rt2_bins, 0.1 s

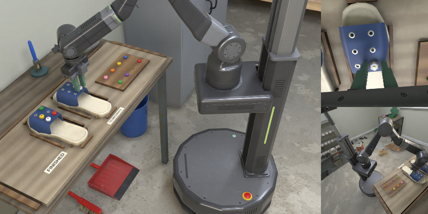R 643 83 99, 0 0 -100, -47 -88 0, 25. Base. Camera 305 1174 996, 1 -73 -69, -100 1 -4

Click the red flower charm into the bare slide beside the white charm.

0 125 125 134 128 128 126 196 128 128 128
